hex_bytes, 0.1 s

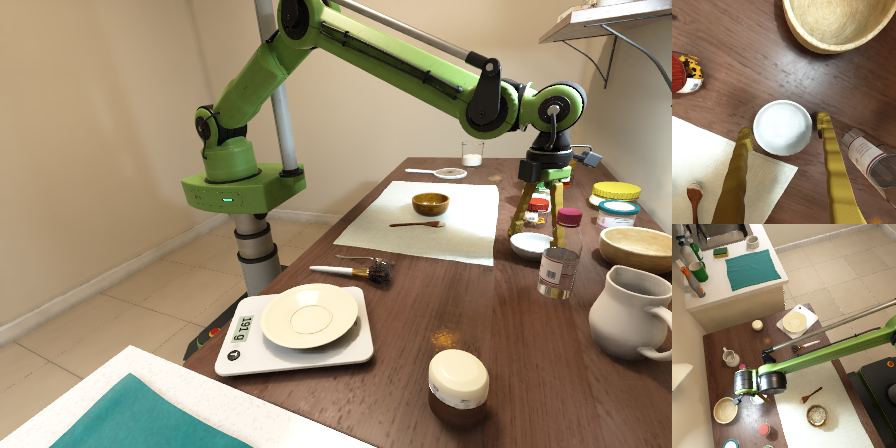R 362 329 570, 0 100 0, 21 0 -98, 96. Camera 357, -4 40 91, 100 10 0

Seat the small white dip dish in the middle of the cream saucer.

800800800800800800000
